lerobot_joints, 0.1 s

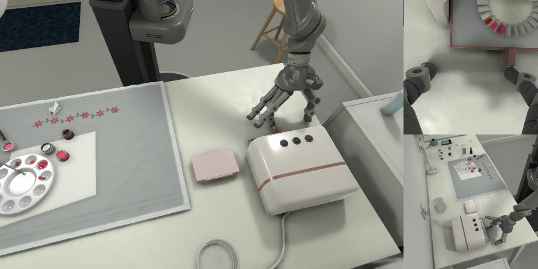R joints -11 43 -50 105 19 27 106, 579 -375 26, 15 -47 -87, -94 -35 2, 101, tips 0 -63 176, 30 124 157, 0 61 178, -30 124 157. Torso joints 576. Camera 353 -838 613, -7 51 -86, 99 16 2
{"j1.pos": -10.6, "j2.pos": 43.3, "j3.pos": -49.8, "j4.pos": 105.2, "j5.pos": 18.8, "j6.pos": 27.3, "j7.pos": 106.4, "grip.pos": 66, "thumb_x.pos": 0.0, "thumb_y.pos": -63.2, "thumb_z.pos": 175.8, "index_x.pos": 30.3, "index_y.pos": 124.4, "index_z.pos": 156.8, "middle_x.pos": 0.0, "middle_y.pos": 61.2, "middle_z.pos": 177.9, "ring_x.pos": -30.3, "ring_y.pos": 124.3, "ring_z.pos": 157.4, "t1.pos": 576.1}

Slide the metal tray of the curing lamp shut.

{"j1.pos": -7.2, "j2.pos": 44.3, "j3.pos": -48.3, "j4.pos": 102.1, "j5.pos": 19.1, "j6.pos": 27.8, "j7.pos": 104.5, "grip.pos": 67, "thumb_x.pos": 0.0, "thumb_y.pos": -63.5, "thumb_z.pos": 175.7, "index_x.pos": 30.3, "index_y.pos": 124.3, "index_z.pos": 156.8, "middle_x.pos": 0.0, "middle_y.pos": 61.2, "middle_z.pos": 178.0, "ring_x.pos": -30.3, "ring_y.pos": 124.8, "ring_z.pos": 157.3, "t1.pos": 576.2}
